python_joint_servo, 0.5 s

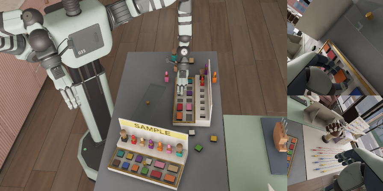R joints 155 39 62 113 73 -16 -19, 462 -187 449, 0 0 -100, 100 0 0, 81, tips 13 -10 103, 18 89 104, 3 90 105, -11 90 102. L joints 126 53 -22 117 -30 3 -97, 347 342 47, 0 0 -100, -78 63 0, 24, tips 12 -21 104, 19 -56 105, 5 -57 105, -9 -35 47. Torso joints 816. Base. Camera 1184 -269 1120, -62 30 -72, 52 85 -10
right.servo_j([2.713, 0.687, 1.091, 1.979, 1.282, -0.287, -0.329])
right.gripper.move(0.081)
right.move_thumb(0.013, -0.010, 0.103)
right.move_index(0.018, 0.089, 0.104)
right.move_middle(0.003, 0.090, 0.105)
right.move_ring(-0.011, 0.090, 0.102)
left.servo_j([2.193, 0.932, -0.386, 2.050, -0.515, 0.055, -1.702])
left.gripper.move(0.024)
left.move_thumb(0.012, -0.021, 0.104)
left.move_index(0.019, -0.056, 0.105)
left.move_middle(0.005, -0.057, 0.105)
left.move_ring(-0.009, -0.035, 0.047)
torso.move(0.816)
base.move(0.000, 0.000, 0.000)

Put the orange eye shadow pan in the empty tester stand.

left.servo_j([2.137, 0.970, -0.344, 2.019, -0.528, 0.052, -1.692])
left.gripper.move(0.009)
left.move_thumb(0.013, -0.031, 0.102)
left.move_index(0.019, -0.050, 0.104)
left.move_middle(0.005, -0.054, 0.104)
left.move_ring(-0.009, -0.035, 0.048)
